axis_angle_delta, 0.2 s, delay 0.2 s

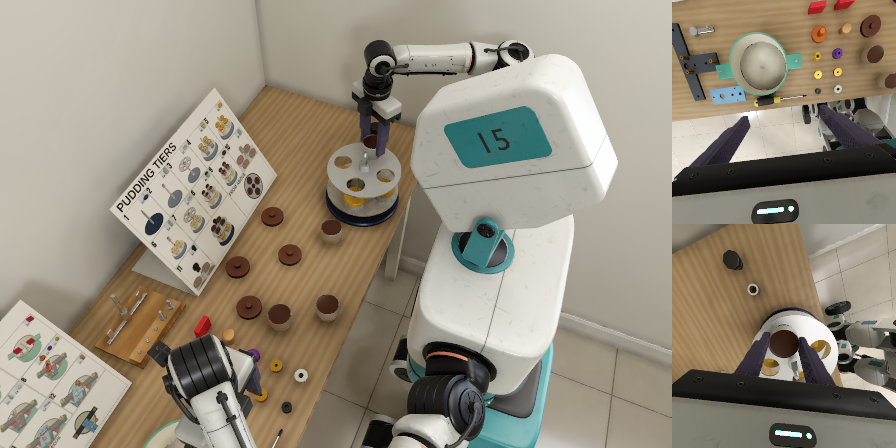R 391 -401 154, 0 0 -100, -86 51 0, 52. L 346 379 261, 0 0 -100, 0 -100 0, 128. Base. Camera 110 541 1123, 22 -55 -80, -92 -38 1

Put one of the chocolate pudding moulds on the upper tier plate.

right position: 0.0 0.0 -1.5; rotation: 0.65 -0.76 -0.04 0.2; gripper: 4.2
left position: 0.0 0.0 0.0
base: 0.0 0.0 0.0
